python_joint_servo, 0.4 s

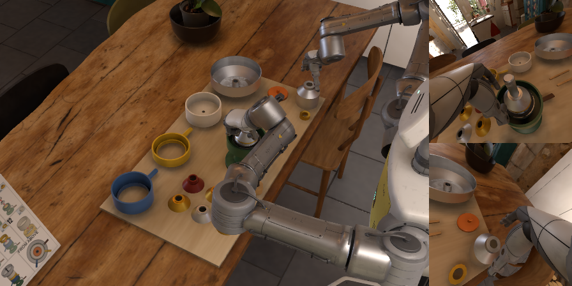R joints 69 123 -90 116 -117 59 -92, 375 -645 129, 0 0 -100, 42 -91 0, 104, tips 9 -11 133, 25 111 135, 7 113 135, -11 44 72. L joints 92 15 -80 104 50 -74 105, 545 -256 182, -6 -23 -97, -97 26 0, 23, tips 15 -23 122, 17 -78 123, 7 -47 80, -11 -44 71. Torso joints 642. Base. Camera 314 924 1396, 18 -67 -72, -97 -25 -1
right.servo_j([1.198, 2.138, -1.573, 2.017, -2.039, 1.030, -1.599])
right.gripper.move(0.104)
right.move_thumb(0.009, -0.011, 0.133)
right.move_index(0.025, 0.111, 0.135)
right.move_middle(0.007, 0.113, 0.135)
right.move_ring(-0.011, 0.044, 0.072)
left.servo_j([1.613, 0.260, -1.393, 1.816, 0.881, -1.294, 1.826])
left.gripper.move(0.023)
left.move_thumb(0.015, -0.023, 0.122)
left.move_index(0.017, -0.078, 0.123)
left.move_middle(0.007, -0.047, 0.080)
left.move_ring(-0.011, -0.044, 0.071)
torso.move(0.642)
base.move(0.000, 0.000, 0.000)

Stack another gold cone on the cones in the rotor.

right.servo_j([1.196, 2.136, -1.576, 2.015, -2.041, 1.026, -1.597])
right.move_thumb(0.009, -0.010, 0.133)
right.move_index(0.025, 0.113, 0.134)
right.move_middle(0.006, 0.113, 0.135)
left.servo_j([1.558, 0.460, -1.442, 2.024, 0.846, -1.318, 1.811])
left.move_thumb(0.015, -0.022, 0.122)
left.move_index(0.016, -0.079, 0.123)
left.move_middle(0.007, -0.047, 0.079)
torso.move(0.643)
